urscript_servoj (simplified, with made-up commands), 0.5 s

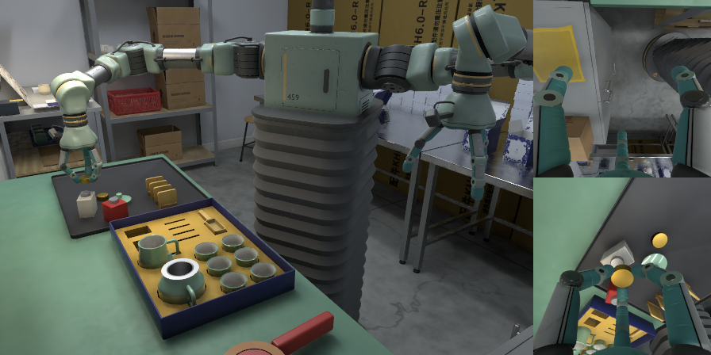R joints 91 75 -102 89 -118 94 9, 440 -525 1017, 0 0 -100, -92 39 0, 29, tips 0 -22 146, 20 12 146, -20 12 146. L joints 123 75 -109 117 -118 121 -90, 376 403 1180, 0 0 -100, 0 -100 0, 142, tips 0 82 147, 71 -41 147, -71 -41 147. Torso joints 491. Base. Camera 1157 428 1456, -82 -43 -38, -47 88 0
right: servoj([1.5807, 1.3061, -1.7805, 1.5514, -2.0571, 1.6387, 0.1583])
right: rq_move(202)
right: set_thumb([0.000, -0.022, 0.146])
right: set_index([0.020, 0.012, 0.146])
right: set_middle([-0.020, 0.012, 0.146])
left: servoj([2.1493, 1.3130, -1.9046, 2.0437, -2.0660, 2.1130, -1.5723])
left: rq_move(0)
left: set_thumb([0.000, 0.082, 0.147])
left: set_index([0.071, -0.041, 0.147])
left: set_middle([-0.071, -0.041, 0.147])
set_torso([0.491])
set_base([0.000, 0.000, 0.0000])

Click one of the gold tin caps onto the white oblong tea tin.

right: servoj([1.5750, 1.2770, -1.7774, 1.5159, -2.0524, 1.6306, 0.1550])
right: rq_move(229)
right: set_thumb([0.000, -0.016, 0.144])
right: set_index([0.014, 0.008, 0.143])
right: set_middle([-0.012, 0.007, 0.143])
set_base([0.000, 0.000, 0.0002])
